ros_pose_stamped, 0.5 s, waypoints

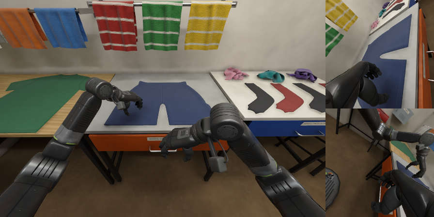R 373 -46 248, 1 0 -100, 24 97 0, 55, tips 15 12 124, 21 82 125, 4 82 125, -12 82 121, -27 85 109. L 627 152 246, 16 4 -99, -70 71 -9, 54, tips 15 -13 124, 21 -81 126, 4 -82 125, -12 -83 122, -27 -85 109. Base. Head 0 32. Camera 160 0 653, 76 0 -65, 0 -100 0
right_pose: {position: {x: 0.3727, y: -0.0456, z: 0.2484}, orientation: {x: 0.121, y: 0.993, z: 0.002, w: 0.003}}
right_gripper: {position: 0.0550}
right_thumb: {thumb_x: 0.0150, thumb_y: 0.0121, thumb_z: 0.1243}
right_index: {index_x: 0.0213, index_y: 0.0824, index_z: 0.1253}
right_middle: {middle_x: 0.0039, middle_y: 0.0819, middle_z: 0.1255}
right_ring: {ring_x: -0.0124, ring_y: 0.0821, ring_z: 0.1215}
right_little: {little_x: -0.0271, little_y: 0.0847, little_z: 0.1094}
left_pose: {position: {x: 0.6265, y: 0.1522, z: 0.2460}, orientation: {x: -0.380, y: 0.921, z: -0.013, w: 0.080}}
left_gripper: {position: 0.0542}
left_thumb: {thumb_x: 0.0146, thumb_y: -0.0126, thumb_z: 0.1241}
left_index: {index_x: 0.0210, index_y: -0.0815, index_z: 0.1256}
left_middle: {middle_x: 0.0041, middle_y: -0.0820, middle_z: 0.1254}
left_ring: {ring_x: -0.0124, ring_y: -0.0827, ring_z: 0.1216}
left_little: {little_x: -0.0275, little_y: -0.0846, little_z: 0.1094}
base: {forward: 0.0000, left: 0.0000, turn_left: 0.000}
head: {pan: 0.002, tilt: 0.550}

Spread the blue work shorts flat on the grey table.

right_pose: {position: {x: 0.3380, y: -0.0715, z: 0.2486}, orientation: {x: 0.018, y: 1.000, z: 0.002, w: 0.000}}
right_gripper: {position: 0.0553}
right_thumb: {thumb_x: 0.0150, thumb_y: 0.0120, thumb_z: 0.1243}
right_index: {index_x: 0.0209, index_y: 0.0828, index_z: 0.1251}
right_middle: {middle_x: 0.0039, middle_y: 0.0820, middle_z: 0.1255}
right_ring: {ring_x: -0.0124, ring_y: 0.0828, ring_z: 0.1215}
left_pose: {position: {x: 0.6520, y: 0.1283, z: 0.2472}, orientation: {x: -0.343, y: 0.934, z: -0.004, w: 0.102}}
left_gripper: {position: 0.0543}
left_thumb: {thumb_x: 0.0147, thumb_y: -0.0122, thumb_z: 0.1241}
left_index: {index_x: 0.0210, index_y: -0.0813, index_z: 0.1256}
left_middle: {middle_x: 0.0041, middle_y: -0.0822, middle_z: 0.1254}
left_ring: {ring_x: -0.0125, ring_y: -0.0826, ring_z: 0.1216}
base: {forward: -0.0001, left: 0.0001, turn_left: 0.000}
